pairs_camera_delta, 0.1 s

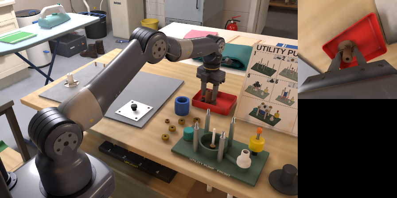R 255 -18 1166, 3 85 53, 67 37 -65, 44. Base. Camera 651, -4 -85 -53

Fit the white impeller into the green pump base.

position x=+0 y=-1 z=+0 rotation rx=+0.0 ry=+0.1 rz=-0.1 grip=+3
